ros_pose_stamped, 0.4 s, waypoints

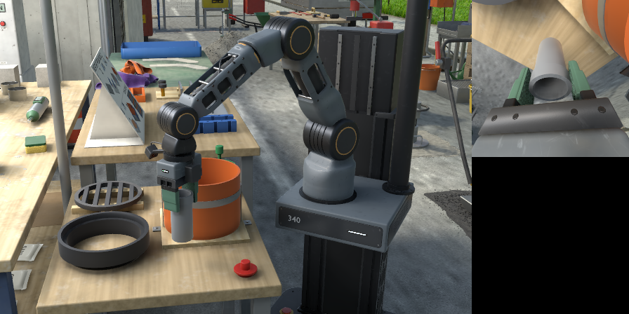R 475 -207 160, 0 0 -100, -100 9 0, 54. Base. Camera 1423 443 668, -83 -45 -33, -47 88 0
pose: {position: {x: 0.4748, y: -0.2073, z: 0.1598}, orientation: {x: -0.674, y: 0.739, z: 0.001, w: 0.000}}
gripper: {position: 0.0538}
base: {forward: 0.0000, left: 0.0000, turn_left: 0.000}

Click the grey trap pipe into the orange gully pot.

pose: {position: {x: 0.4448, y: -0.2194, z: 0.2548}, orientation: {x: -0.569, y: 0.823, z: 0.001, w: 0.000}}
gripper: {position: 0.0438}
base: {forward: 0.0000, left: 0.0000, turn_left: 0.001}
